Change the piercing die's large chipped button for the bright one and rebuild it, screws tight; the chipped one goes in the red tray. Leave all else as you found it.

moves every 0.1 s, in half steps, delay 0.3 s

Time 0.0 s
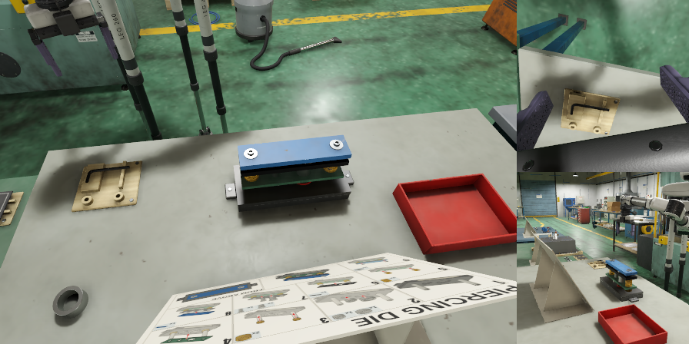C552 R404593400500600500584501554110e485547439

hold
B501501499
B502504497
B504509494
B506514491
B509518488
B511522486
B513526483
B515529481
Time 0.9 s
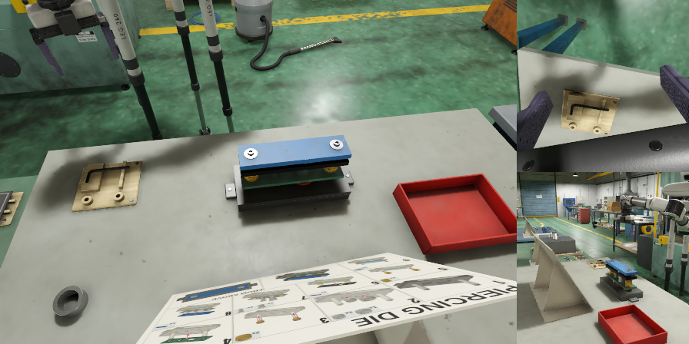C552 R406593400500600500585501552110e488547438

B516532479
B518535477
B519538474
B520540473
B521542472
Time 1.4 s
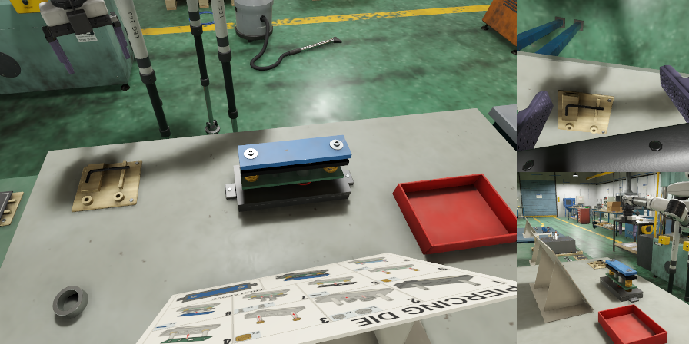C552 R412593401500600500589500546110e497547433

B522543472
B523544471
B523544470
B523544470
B522543471
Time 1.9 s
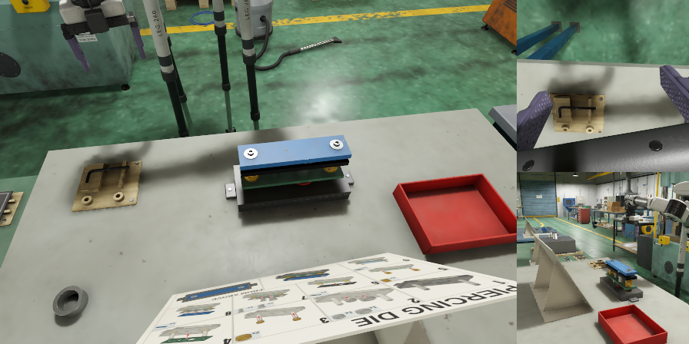C552 R421593403500600500593501537110e509547425

B522543472
B521541473
B520539474
B518537475
B517535477
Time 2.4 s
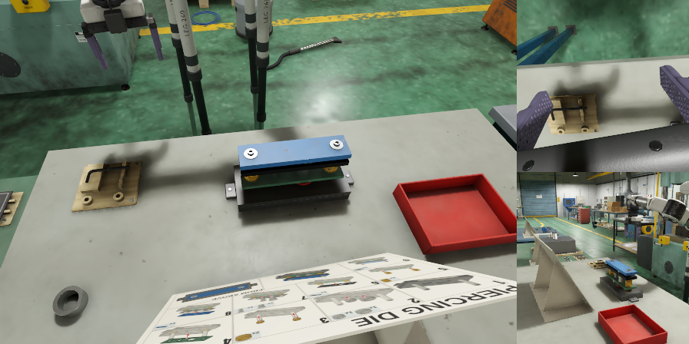C552 R431593402500600500596501527110e521547415

B516531479
B514528481
B512524484
B510520487
B508516489
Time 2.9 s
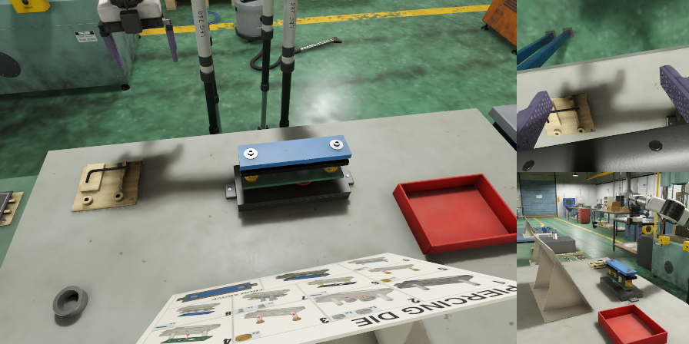C552 R439593402499600500598501518110e529547407

B506512492
B504508495
hold
hold
hold
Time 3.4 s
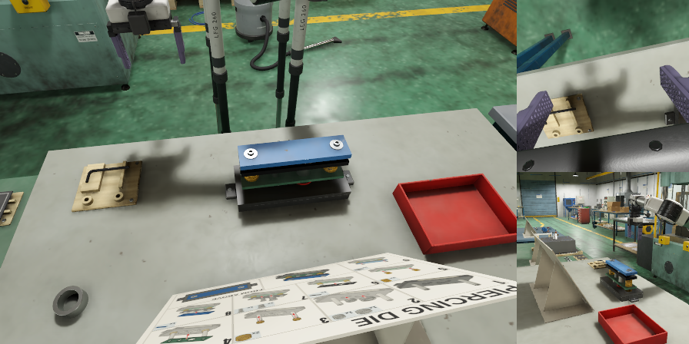C552 R443593401499600500599501514110e532547403

hold
hold
R486510490499486506460
R471522476497468511460
R456536459495450515460
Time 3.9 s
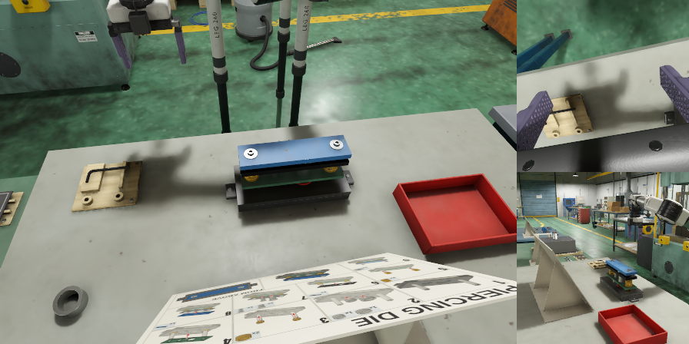C552 R443593401499600500599501514110e532547403

R445542449493438519500
R439546444488432522460e474522485
R440546441484430519460e468534480
R440546441483430518460e456522482
R440546441480430517460e446504489
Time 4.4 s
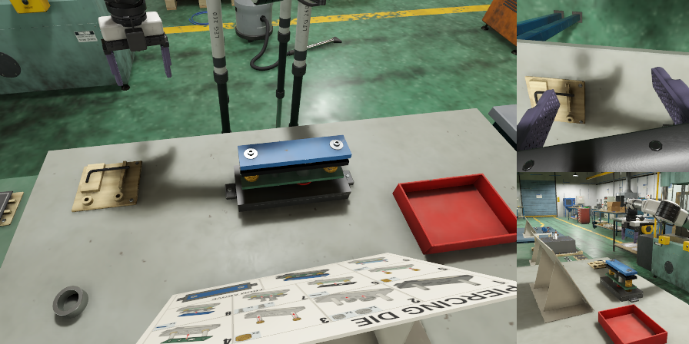C552 R431602390488599491581515556073e528550401

R443546439478430514469e434496492
R446546439476430510500e419500491
R446548439476430508500
R451550443475434506500
R461554456478446502500
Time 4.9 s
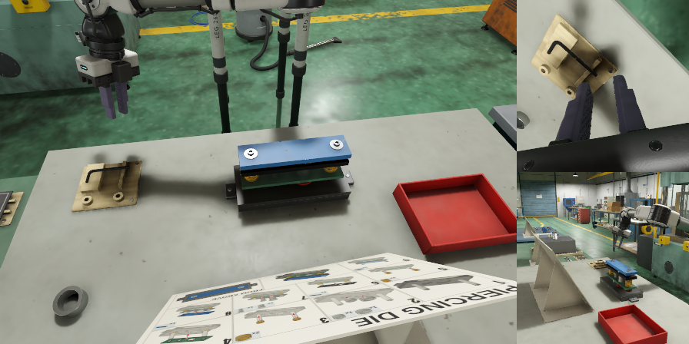C552 R417613376488594469535534587013e512553397

R474556469484462501500
R484554482491478501500
R495548491496490500500
R498528497497496499500
R500510500
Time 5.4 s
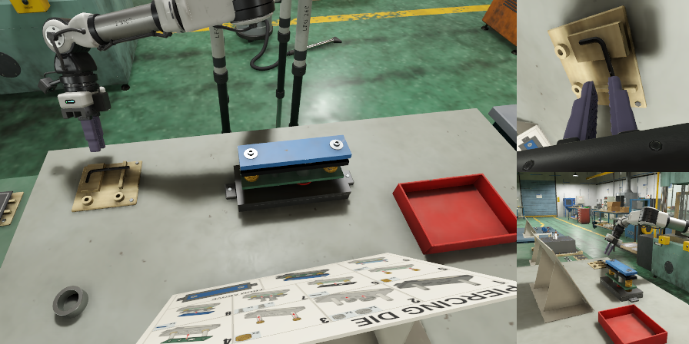C552 R407627364505587451491549587013e492559397

hold
hold
hold
R503502498
R506506499
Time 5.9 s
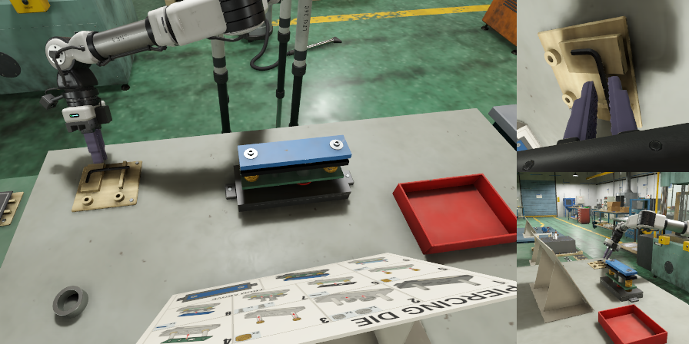C552 R406632363506586450489550586013e490561396

R508508497
R510508496
R510508496
R508508497
R508506497500498500500
R505508497
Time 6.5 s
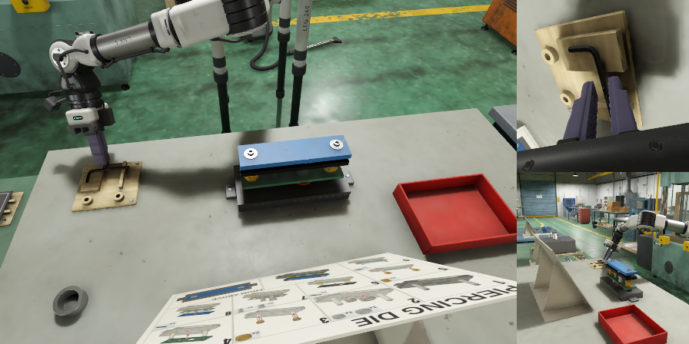C552 R408634363506586450489550586013e492562396

R502510496
R501510494
R501510494
R501510494
R501510494
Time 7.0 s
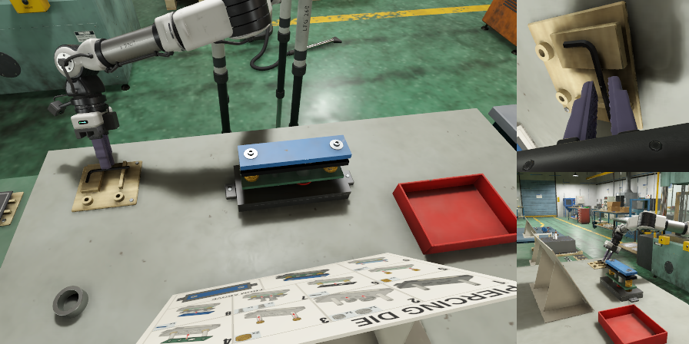C552 R410636362507586450488550586013e493563396

R501508494
hold
R500500500
hold
hold
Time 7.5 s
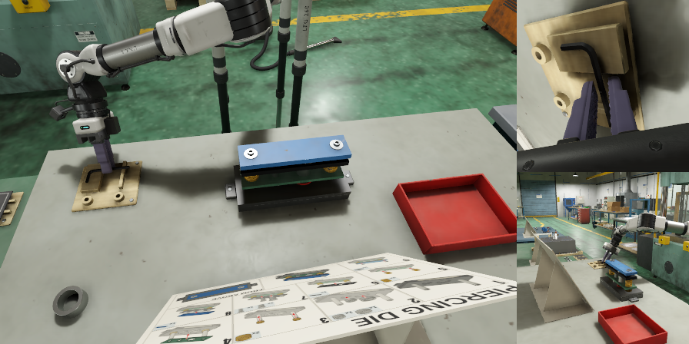C552 R410638361507586450488550586013e493564395

hold
hold
hold
R500500500500500500487
hold
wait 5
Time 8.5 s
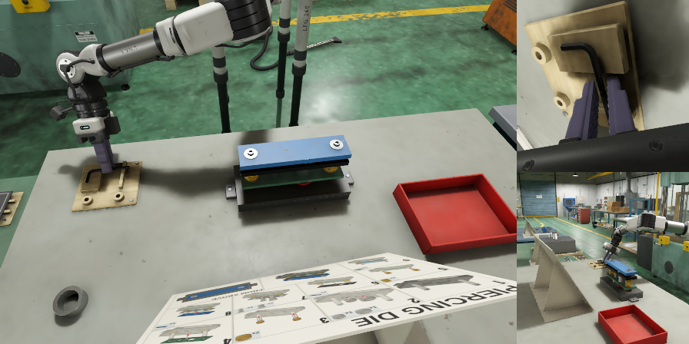C552 R410638361507586450488550586006e493564395

hold
R500476500503500501500
R504450500503496501500
R519430500509484504500
R535426500516470507500
R552436501525454510500
R564452500530442514500
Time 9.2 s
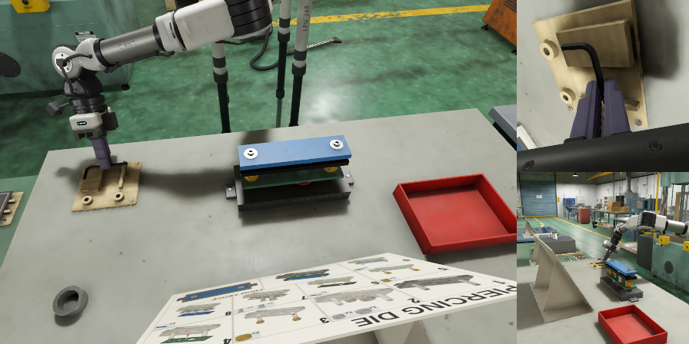C552 R411629361508588453483547586005e495559396

R567466501530436519500
R567472501526436524500
R564474500524436527500
R561474500521436530500
R559474496517438532500
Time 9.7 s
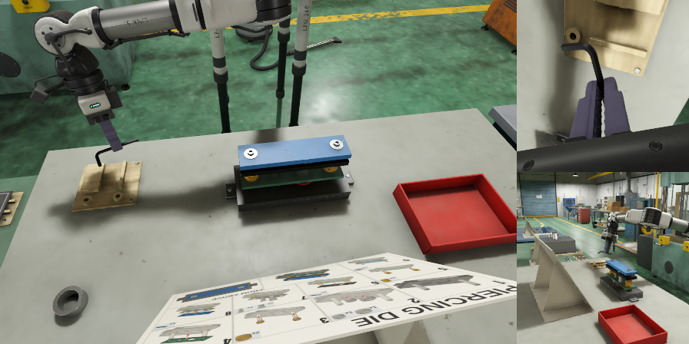C552 R426617361511597479441523577005e509557396

R558474495513438532500
R560472494509438534500
R559472492506436536500
R557470490502436537500
R558470488498438534500
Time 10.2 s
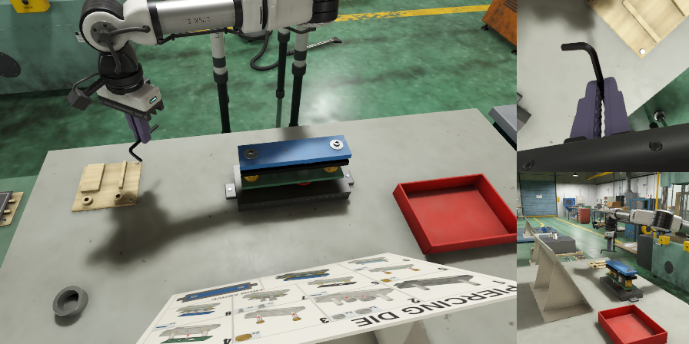C552 R442610360489599495406491532005e534559400

R559470485494438532500e594510553
R560470484489436532500
R562470483485436533500
R564470482481436530500
R566472481479436527500
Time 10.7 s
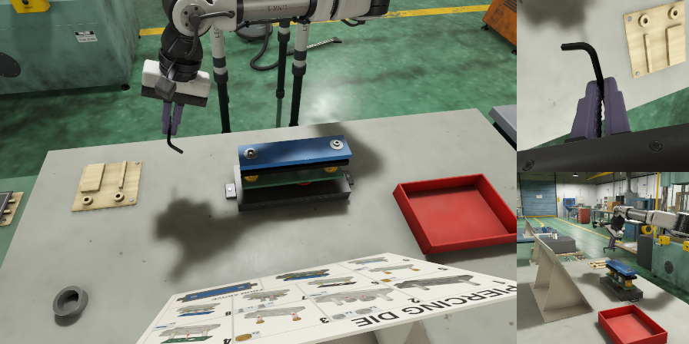C552 R458602357464591479411460477005e560561413

R567476482477438524500e554492561
R565486483476442522500
R559500485477446516500
R539520490483462511500
R520530495491480505500
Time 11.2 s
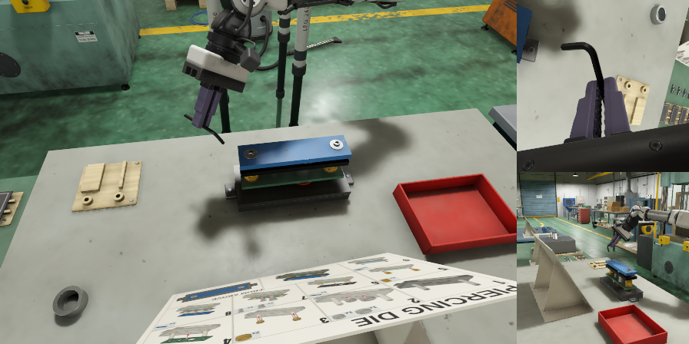C552 R475595353466573442449433446005e576559430

R510524496497492502500
R504510500
hold
hold
R504506502
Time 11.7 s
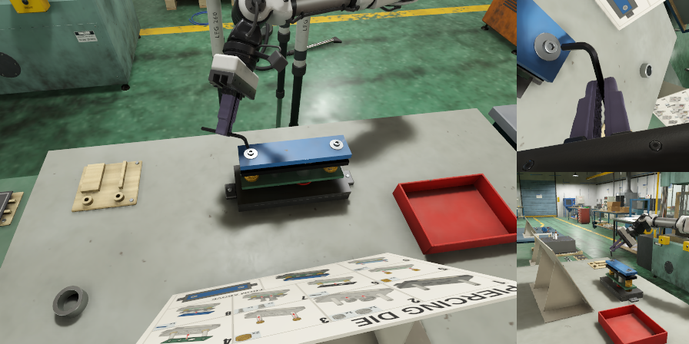C552 R483599350476564427468424444005e578563432

R510510505
R508512505
R503510501
R500508500
R500506500
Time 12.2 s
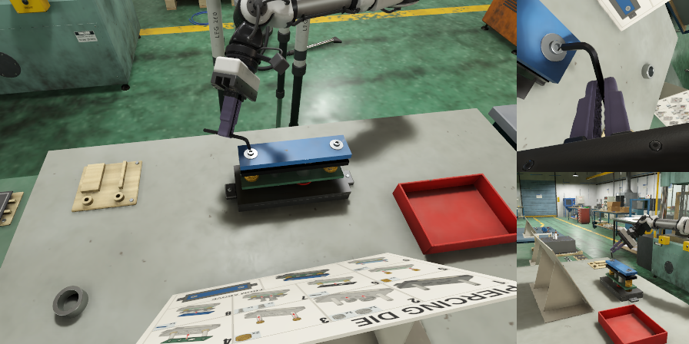C552 R484601351476564427467424444005e580565433

R500504500500498500500
R499502498
R496502498
hold
R497500499498500504500
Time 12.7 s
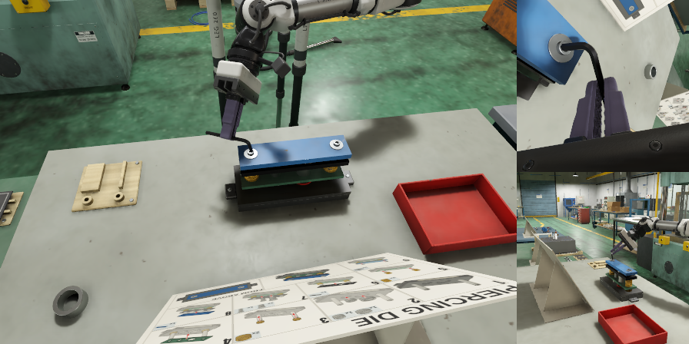C552 R484602351477564427468424443005e579565432

R500498500495500508500
R500496500491496512500
R500496500487492517500e515534512
R503500505487504520500
R506500510488516519500
